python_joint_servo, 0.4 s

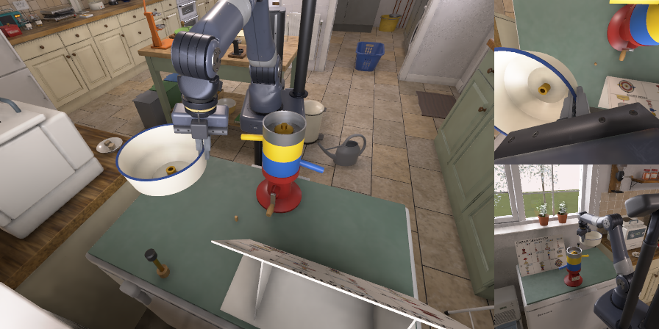R joints 9 39 58 -7 80 -17, 594 -111 288, 1 -12 -99, -15 98 -12, 3. Torso joints 580. Base. Camera 991 58 645, -71 -12 -69, -12 99 -5
arm.servo_j([0.160, 0.687, 1.019, -0.114, 1.405, -0.294])
arm.gripper.move(0.003)
torso.move(0.580)
base.move(0.000, 0.000, 0.000)

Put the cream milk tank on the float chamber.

arm.servo_j([0.038, 0.558, 1.023, -0.125, 1.541, -0.190])
arm.gripper.move(0.000)
